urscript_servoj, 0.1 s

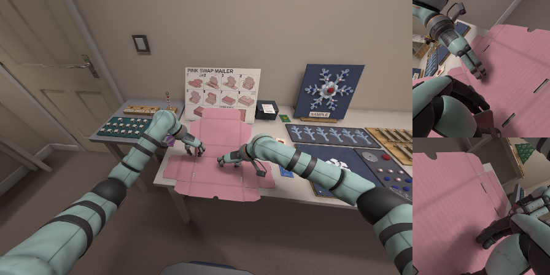R joints 62 42 -56 94 91 -60 -23, 528 -47 16, 25 1 -97, 2 100 2, 47, tips 13 9 104, 18 69 105, 3 70 105. L joints 54 25 -17 79 104 -111 -22, 554 106 48, 4 0 -100, 2 100 0, 24, tips 13 -20 105, 18 -58 105, 4 -56 106. Torso joints 192. Base. Camera 177 8 534, 70 8 -71, 10 -99 -2
servoj([1.0758, 0.7405, -0.9781, 1.6440, 1.5931, -1.0487, -0.3989]) # right
rq_move(105) # right
set_thumb([0.013, 0.009, 0.104]) # right
set_index([0.018, 0.069, 0.105]) # right
set_middle([0.003, 0.070, 0.105]) # right
servoj([0.9343, 0.4324, -0.2903, 1.3762, 1.8212, -1.9399, -0.3788]) # left
rq_move(178) # left
set_thumb([0.013, -0.020, 0.105]) # left
set_index([0.018, -0.058, 0.105]) # left
set_middle([0.004, -0.056, 0.106]) # left
set_torso([0.192])
set_base([0.000, 0.000, 0.0000])

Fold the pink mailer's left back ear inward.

servoj([1.0676, 0.7262, -0.9902, 1.6190, 1.5853, -1.0474, -0.4193]) # right
rq_move(102) # right
set_thumb([0.014, 0.012, 0.105]) # right
set_index([0.022, 0.074, 0.106]) # right
set_middle([0.003, 0.071, 0.105]) # right
servoj([0.9388, 0.4324, -0.2897, 1.3702, 1.8230, -1.9410, -0.3801]) # left
rq_move(210) # left
set_thumb([0.013, -0.026, 0.105]) # left
set_index([0.018, -0.052, 0.105]) # left
set_middle([0.004, -0.050, 0.106]) # left
set_torso([0.191])
set_base([0.000, 0.000, 0.0002])
